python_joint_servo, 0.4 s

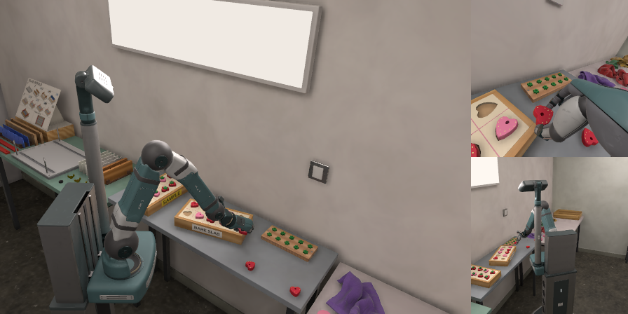R joints -26 18 131 -15 44, 508 256 94, 6 49 -87, 99 -13 0, 22, tips 16 21 124, 15 71 126, 6 45 65. Torso joints 594. Camera 366 -966 1081, 6 89 -46, 100 -4 6
arm.servo_j([-0.453, 0.309, 2.283, -0.256, 0.765])
arm.gripper.move(0.022)
arm.move_thumb(0.016, 0.021, 0.124)
arm.move_index(0.015, 0.071, 0.126)
arm.move_middle(0.006, 0.045, 0.065)
torso.move(0.594)

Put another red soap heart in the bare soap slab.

arm.servo_j([-0.617, 0.444, 2.048, -0.145, 0.728])
arm.gripper.move(0.006)
arm.move_thumb(0.016, 0.028, 0.123)
arm.move_index(0.016, 0.065, 0.125)
arm.move_middle(0.007, 0.045, 0.064)
